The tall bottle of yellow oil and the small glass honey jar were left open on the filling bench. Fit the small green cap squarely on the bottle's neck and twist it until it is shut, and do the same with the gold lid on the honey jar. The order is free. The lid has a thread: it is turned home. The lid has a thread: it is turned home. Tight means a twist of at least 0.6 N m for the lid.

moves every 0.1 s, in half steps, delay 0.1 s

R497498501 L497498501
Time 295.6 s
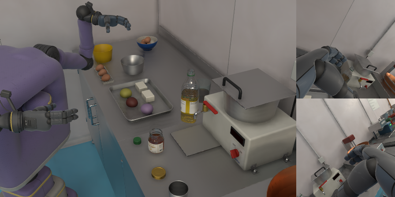C533 R431643453563524574577489438083t517489604i526592607m507592607e351691396 L462637605546532417413497450082t517511604i526408607m507408607e408696642

Rt500498499i500502499m500502499
Rt500492497i500508496m500508496
Rt498486492i500515491m500512493 L496496498
R496498498t500483488i500517488m500518487
Rt498487489i500514489m500513490
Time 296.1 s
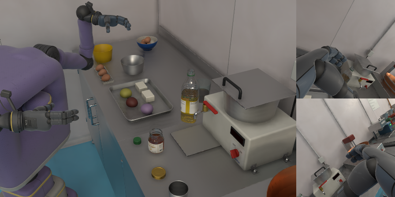C533 R431643453563524574577489438083t516476598i526604599m507604599e351691396 L462636605546532417413497450082t517511604i526408607m507408607e408695642

Rm500509493
hold
Rt502498499
Rt502499499
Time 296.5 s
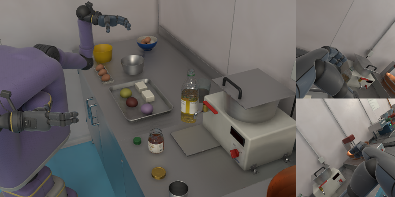C533 R431643453563524574577489438083t515470591i526613592m507613592e351691396 L462636604546532417413497450082t517511604i526408607m507408607e408695642

Le507502494
Le519506487
Le528508482
L497498501e530506479
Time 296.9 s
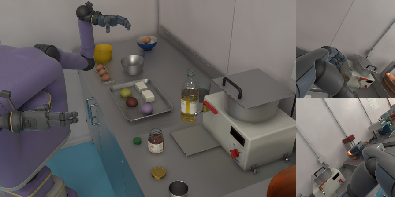C533 R431643453563524574577489438083t517469590i526613592m507613592e351691396 L462636604546532417413497450082t517511604i526408607m507408607e412696640

Le530506479
Le530504479
R499502502t500505505i500489508m500489508 L497498496503500499500t500498501i500502500m500501500e527502480
R506508505500496500500t500511509i500488509m500488509 L501500487505504498500t500488503i500509501m500505501e521500483
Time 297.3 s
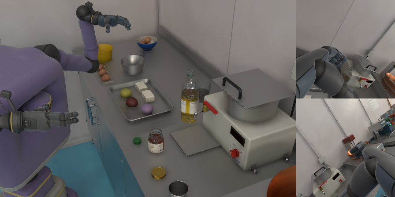C533 R431643453563524574577489438083t517470591i526611594m507611594e351691396 L462636604546533418413498450082t517510604i526408607m507408607e418697635

R518524509499492502500i500489508m500489508 L506502472508508497500t500497501i500502500m500501500e513500491
R533542515498490504500t500508505 L512502455512512497500t500485503i500512501m500507501e509494500
R545556521497486505500t500502502i500497501m500499500 L517502440520518496500t500503499i500500499m500500499
R554566526497482507500t500494496i500499501m500499501 L523506427524522496500
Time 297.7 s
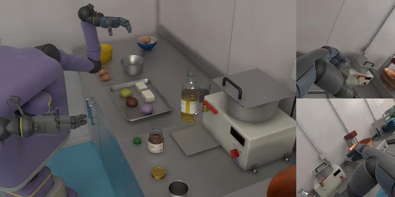C533 R438652456556526578582490444083t517480599i526600601m507600601e352695399 L465638595539540417409504459069t517500607i526416607m507416607e420696635

R558572527497480507500t500498499 L524506421525524494500i500497499m500497499
R560576528497480507500t500501500 L523506418525524494500
R560576528497482507500t500503502 L523506418525524494500
R560574528497482507500t500503502 L525508419525524494500
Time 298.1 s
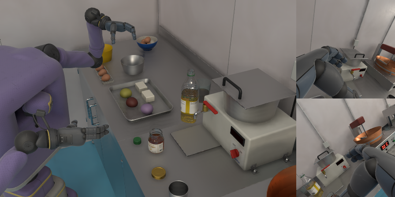C533 R449667462544530585590493456083t517479598i526600602m507600602e356699402 L470640579528553420404513476078t517507605i526413606m507413606e422690637

R556570526497482505500t500505502i500494502m500497501 L523506423522524495500
R547560522497484505500t500499500i500500499m500500499 L518504433520520496500e514436513
R542552520496486505500t501500500i500501499m500501499 L516504441518516495500e518442504
R538546518496488503500t500499500 L517504446516516494500e536468479
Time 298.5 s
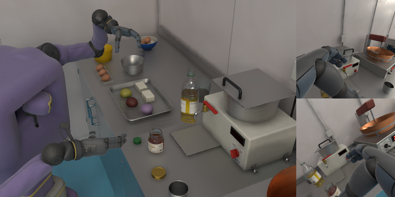C533 R461682468531534589595497468083t517481600i526598602m507598602e362700407 L475642563517566427402519495079t517507605i526413606m507413606e425677641

R534546516498488504500i500501500m500501500 L518504442518518495500e563500446
R533540515498490504500 L519506436518518495500e570512427
R525532512498492504500 L518514429520520496500e563506428
R515522509499494502500 L519524423522522495500
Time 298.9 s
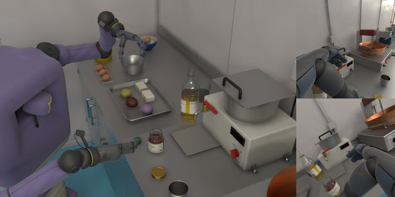C533 R470693472521536591597499477083t517481600i526600602m507600602e370700412 L480645548509576436403522513079t517507605i526413606m507413606e439674628

R507512503 L521536422525522494500
R502500501 L521548422525522494500
L521558422522522495500
L521560423522522495500
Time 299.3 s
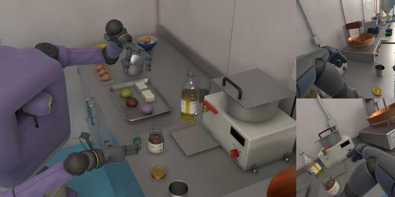C533 R471695473520537591598499479083t517481600i526600602m507600602e371701413 L486656531502587450408521533079t517507605i526413606m507413606e448676614

L521562422522522495500
L523562423522522495500
L522562424522522495500
L521562423523522493500
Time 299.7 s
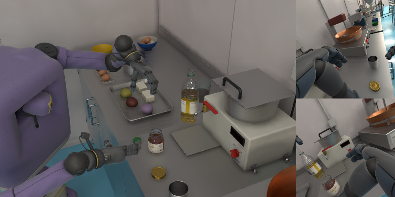C533 R471695473520537591598500479083t517481600i526600602m507600602e371701413 L491671515498594466416516552079t517507605i526413606m507413606e452678600

L521562423523522493500
L521562423522520495500
L521562423522520495500
L521562423520522494500
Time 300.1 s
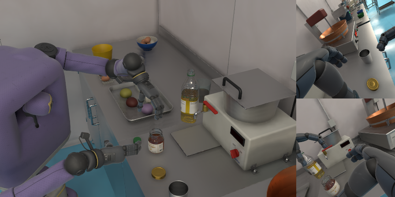C533 R471695473520537591598500478083t517481600i526600602m507600602e371701413 L496686498497599484427509567079t517507605i526413606m507413606e455678583

L520556430520520494500
L515548441518516495500
L510534456513512495500
L506522472508508497500
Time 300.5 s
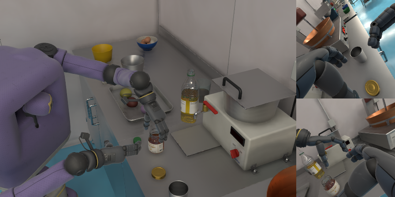C533 R471695472520537591598500478083t517481600i526600602m507600602e371701413 L500697485499600499436501577079t517507605i526413606m507413606e454676568

L503508488503504499500
hold
hold
hold
hold
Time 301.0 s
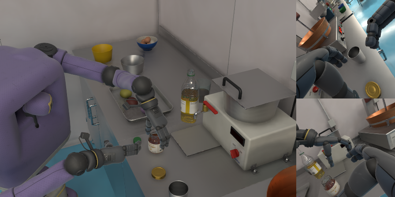C533 R471695472520537591598500479083t517481600i526600602m507600602e371701413 L501699483500600500438500578079t517507605i526413606m507413606e454676565

L496496503
R496496503
R496494503 L496496503
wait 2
R497498501
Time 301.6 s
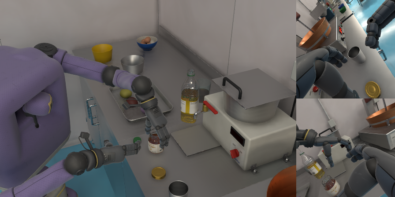C533 R471694473520537591598500479083t517481600i526600602m507600602e371701413 L501699483500600500438500578079t517507605i526413606m507413606e454676566

Le502490501
L497496501e506476507
L497496501e508466511
Le508464511
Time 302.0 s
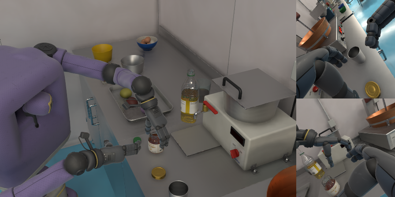C533 R471694473520537591598500478083t517481600i526600602m507600602e371701413 L501698483500600500438500578079t517507605i526413606m507413606e455672568

Le507462512
Le506466507
Le505464504
Le503464504
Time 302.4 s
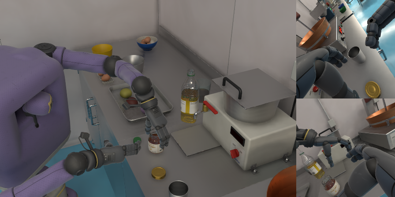C533 R471694473520537591598500478083t517481600i526600602m507600602e371701413 L501699483500600500438500578079t517507605i526413606m507413606e456666570

Le503460504
Le502462501
Le500464496
Le498468495
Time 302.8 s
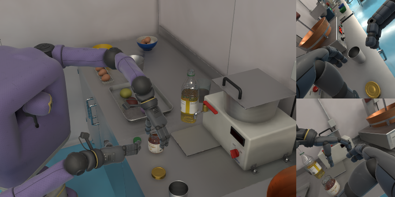C533 R471695473520537591598500479083t517481600i526600602m507600602e371701413 L501699483500600500438500578079t517507605i526413606m507413606e457657571

hold
hold
hold
hold
hold
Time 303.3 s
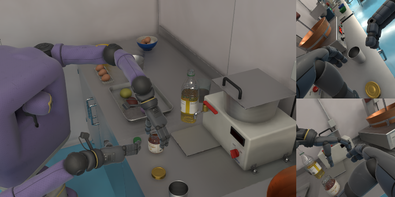C533 R471695473520537591598500478083t517481600i526600602m507600602e371700413 L501698483500600500438500578079t517507605i526413606m507413606e457653571

R497502501e506506501 L497504501e502518496
R497514501499500502500e506514496 L497516501e504546495
R500530500e508526493 L499532502e508572497
R500542500e506538492 L499542502e509584495
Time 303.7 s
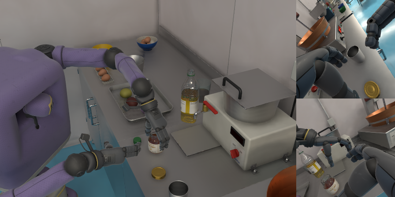C533 R471698472520537591598500478083t517481600i526600602m507600602e371704412 L501703483500600500438500578079t517507605i526413606m507413606e458662571

R499552502e504544491 L499552502e509588495
R497546501e506542492 L499548502500500500500e507578494
R497538501e506540492 L496540503e507566494
R497536501e508540493 L497534501e509560495
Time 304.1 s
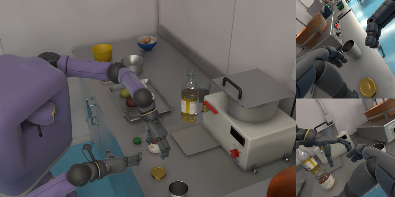C533 R471709472520537591598500478083t517481600i526600602m507600602e372713410 L501714483499600500438500578079t517507605i526413606m507413606e460679572

R497540501e508542493 L497540501e510564494
R497538501e508542493 L497540501e510564494
R497534501e508542493 L497534501e510560494
R496536503e508542493 L496536503e508562493
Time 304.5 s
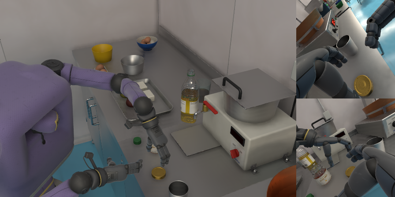C533 R471719472520537591598500478083t517481600i526600602m507600602e373723408 L501723483499600500438500578079t517507605i526413606m507413606e462692571

R496534503e508540493 L496534503e508564493
R496532503e509540491 L497532501e507564490
R497524501e511538490 L496524500e510560489
R497510501e511526492 L496510503501500498500e506548487
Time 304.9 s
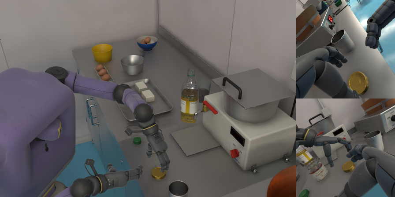C533 R471726473520537591598500478083t517481600i526600602m507600602e374729406 L501730483499600500438500578079t517507605i526413606m507413606e463703571

R496498503 L496498503e501526489
hold
hold
hold
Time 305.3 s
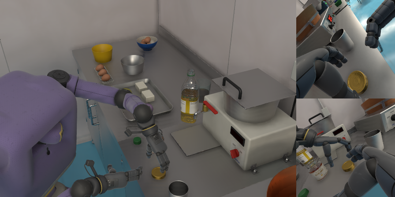C533 R470726473520537591598500478083t517481600i526600602m507600602e375733405 L500730484500600500438500578079t517507605i526413606m507413606e464709570

hold
R497498501 L500506500
L503512499
L505524498
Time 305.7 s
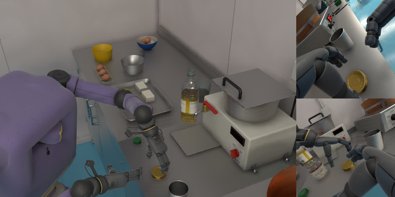C533 R470726473520537591598500478083t517481600i526600602m507600602e375733405 L501732483500600500438500578079t517507605i526413606m507413606e464710570

L508534497
L508540497
L505538498
L502532501
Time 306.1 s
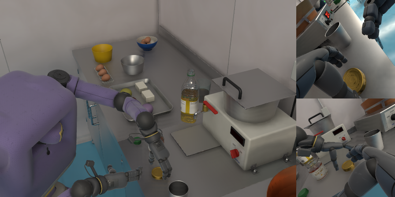C533 R471726473520537591598500478083t517481600i526600602m507600602e375733405 L503740483500600500438500578079t517507605i526413606m507413606e462714569

L499524502
L499514502
L499508502
L499508502499500502500
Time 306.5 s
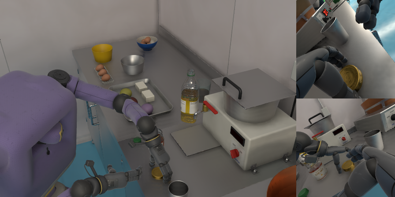C533 R470726473520537591598500478083t517481600i526600602m507600602e375733405 L503743482501600500438501578078t517507605i526413606m507413606e462716569

hold
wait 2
L498502504i500499500m500499500
L498498504t500493501i500505501m500505501
Li500506500m500506500
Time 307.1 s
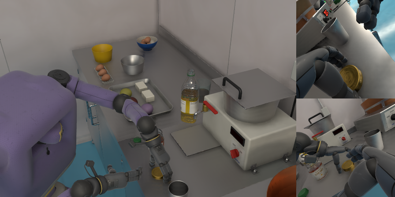C533 R471726473520537591598501478083t517481600i526600602m507600602e375733405 L503743482500600499438501578078t517507605i526413606m507413606e462716570

hold
Lt500496500i500505500m500505500
Lt500496500i500506500m500506500
hold
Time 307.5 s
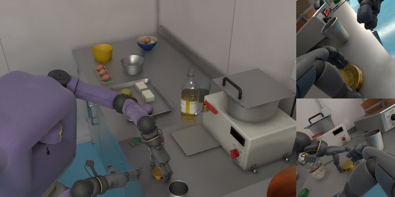C533 R470726473520537591598500478083t517481600i526600602m507600602e375733405 L503743483500600499438501578065t517500606i526419606m507419606e462715570

Lt500496500i500505500m500505500
Lt500496500i500505500m500505500
Lt500496500i500505500m500505500
Lt500496500i500505500m500505500
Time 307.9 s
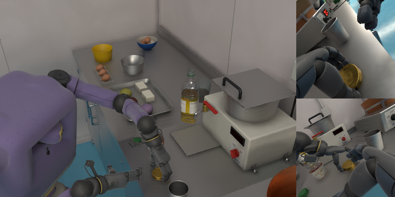C533 R470726473520537591598500478083t517481600i526600602m507600602e375733405 L503743483500600499438501578057t517497606i526425606m507425606e462715569

Lt500496500i500505500m500505500
Lt500501500i500500501m500505500
Lt500495500i500504500m500502500
Lt501482499i500512498m500506499
Lt502469496i500519496m500510499
Lt502467495i500522495m500512498
Lt502466494i500523494m500513498
hold
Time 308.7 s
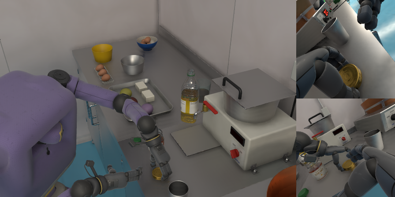C533 R470726473520537591598500478083t517481600i526600602m507600602e375733405 L503743483500600499438500578051t517495606i526428606m507428606e462715569

Lm500513498
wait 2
L496494503
L496484503
L496468503500498500500
L491452505498494499500
L482436509497486496500
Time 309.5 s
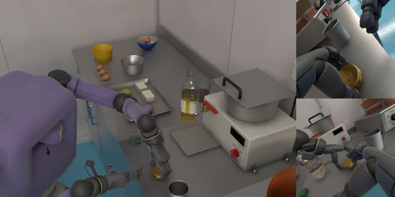C533 R471726473520537591598500478083t517481600i526600602m507600602e375733405 L503739483500600499437500578051t517494606i526428606m507428606e463713570

R499498502 L474426512494478495500
R507500508 L461422517492470494500
R517500519 L452418522490460493500
R537502533 L447416524488456492500e506474505
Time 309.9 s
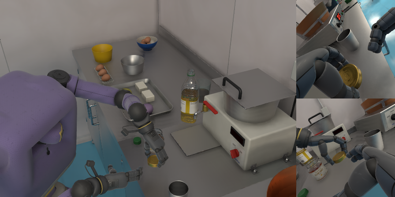C533 R471726473520537591598500478083t517481600i526600602m507600602e376733406 L498725485504600495426506567051t517494606i526428606m507428606e464710572

R554506545501498498500 L444416525487454494500
R568510558 L446416525491454496500
R573512561 L445416523494454499500e508436473
R563508554 L451424519498458504500e508414477
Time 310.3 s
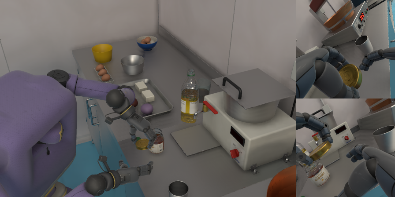C533 R485729484519536591598500480083t517481600i526600602m507600602e390732418 L485705491512599489407515533051t517494606i526428606m507428606e466700569

R548506543 L457432517503464508500e504400482
R539504534 L458436514505466509500e495374496
R527502524 L459434516506464510500e482354505
R517498517 L458430520506462511500e468354503
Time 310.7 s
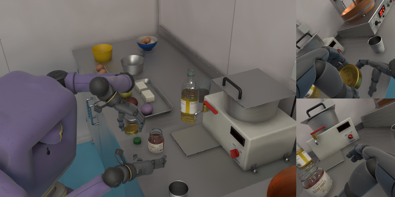C533 R495730492519537591598500480083t517481600i526600602m507600602e397730426 L477692494510599493401510510051t517494606i526428606m507428606e466681567

R506500510 L458432518505464513500e458374500
L462436515504466511500e452392495
R500500500 L471452511503474508500e459424494
L479464508502484505500e471452495
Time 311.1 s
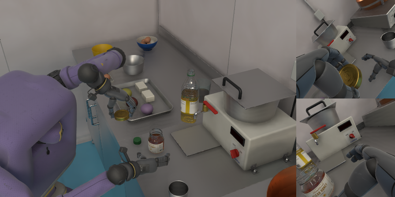C533 R498731495519537591598500480083t517481600i526600602m507600602e399729429 L468677498502600499402502480051t517494606i526428606m507428606e455649567

L487482505502492505500e486478498
L492492503501498503500
L497498501
hold
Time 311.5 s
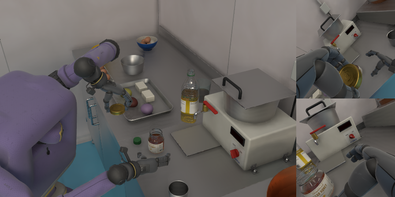C533 R498731495519537591598500479083t517481600i526600602m507600602e399729429 L466674499499600500403499475051t517494606i526428606m507428606e453645567

hold
hold
R496496500
L496500498
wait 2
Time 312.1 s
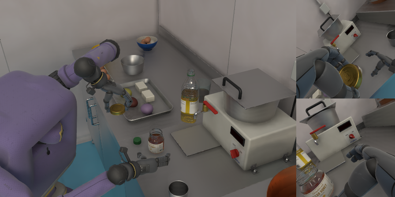C533 R498731495519537591598500479083t517481600i526600602m507600602e399729429 L466674499499600500403499475051t517494606i526428606m507428606e453646567

hold
R498500510
R498504523
R498510541
R499516555
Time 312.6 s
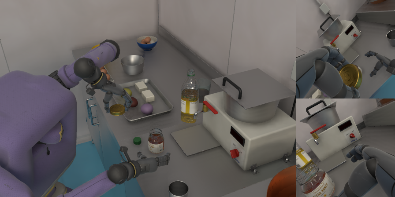C533 R498732498519537591598499479083t517481600i526600602m507600602e400730432 L466674499499600500403499475051t517494606i526428606m507428606e453646567

R501518560
R503514559
R504506553
R504502548e519482529
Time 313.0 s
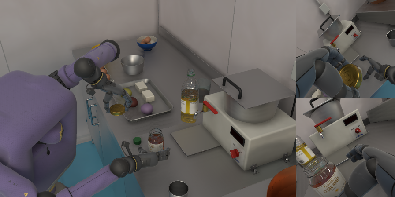C533 R499735510519537591598500480083t517481600i526600602m507600602e402731441 L466674499499600500403499475051t517494606i526428606m507428606e453646567

R505502542e522474519
R505500536e520474518
R501500525e514482513
R499496515e509486509
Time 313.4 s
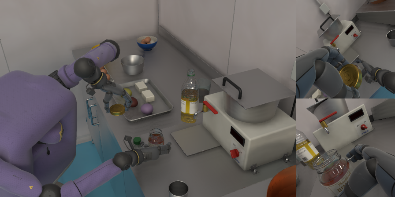C533 R500737518519537591598499479083t517481600i526600602m507600602e405727444 L466674499499600500403499475051t517494606i526428606m507428606e453646567

R499498506
hold
hold
Rt500505502i500495503m500495503
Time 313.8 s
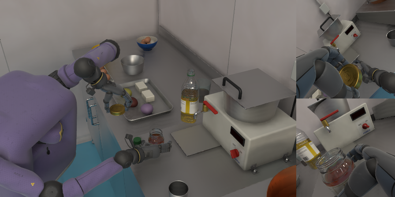C533 R501737520519537591598499479083t517481600i526600602m507600602e406726445 L466674499499600500403499475051t517494606i526428606m507428606e453646567

Rt500505503
Ri500495503m500495503
R496496500t500504502i500495502m500495502
Rt500507503i500495502m500495502
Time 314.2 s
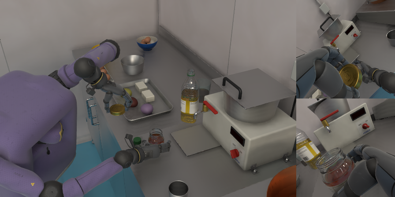C533 R501737520519537591598499479083t517486603i526594605m507594605e406726445 L466674499499600500403499475051t517494606i526428606m507428606e453646567

Rt500507502i500495501m500495501
Rt500505502i500496501m500496501 Lt503467494
Ri500495500m500495500
Rt500507501i500495500m500495500
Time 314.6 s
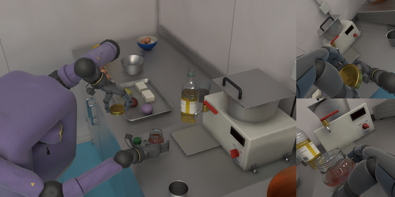C533 R501737520519537591598499479081t517492605i526589607m507589607e406726445 L466674499499600500403499475051t517494606i526428606m507428606e453646567

Ri500495500m500495500
Ri500495500m500495500
Rt500499500i500495500m500495500
Ri500495500m500495500
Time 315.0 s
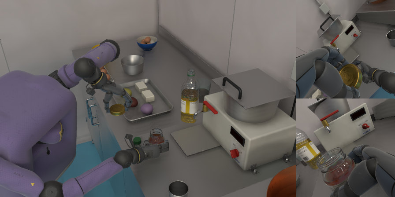C533 R501737520519537591598499479070t517498606i526583607m507583607e406726445 L466674499499600500403499475051t517494606i526428606m507428606e453645567

Ri500495500m500495500
Ri500495500m500495500
Ri500495500m500501500
Ri500495500m500502500
Ri500495500
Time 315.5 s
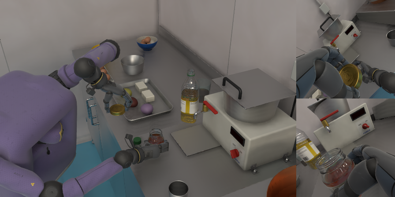C533 R501737520519537591598499479068t517495606i526578607m507578607e406726445 L466674499499600500403499475051t517494606i526428606m507428606e453645567

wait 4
Rt500506501i500496500m500498500
Rt500519502i500487499m500493500
Rt501531501i500479497m500489499
Rt501534500i500477496m500488499
Rt502533499m500487499
Ri500477495
hold
hold
R496492500
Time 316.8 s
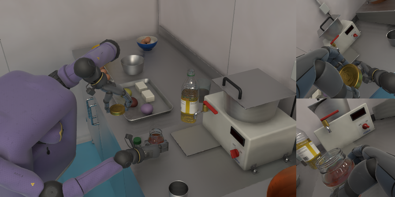C533 R501737520520537591598499479063t517498606i526576607m507576607e406726445 L466674499499600500403499475051t517494606i526428606m507428606e453646567

R494486499e506486492
R492474498e508478484
R486466496e507478477
R469470490e495490464
